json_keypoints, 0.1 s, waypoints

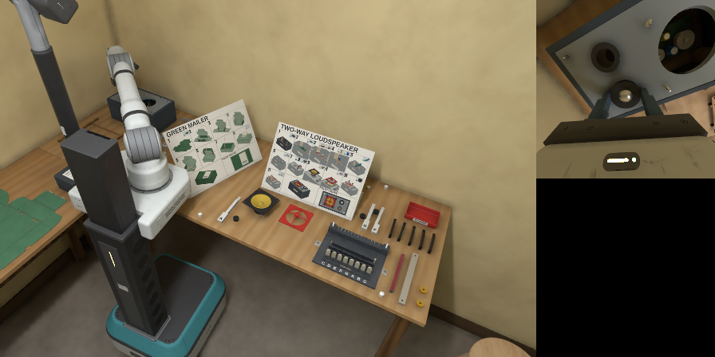R 569 542 933, 0 0 -100, -42 -91 0, 53. Base. Camera -754 -782 2012, 68 26 -68, 40 -92 5
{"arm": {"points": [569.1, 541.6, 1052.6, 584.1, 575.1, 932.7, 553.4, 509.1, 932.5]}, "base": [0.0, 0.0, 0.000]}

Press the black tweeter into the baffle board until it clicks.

{"arm": {"points": [569.8, 542.9, 1050.6, 586.3, 580.1, 930.2, 551.1, 504.1, 931.0]}}
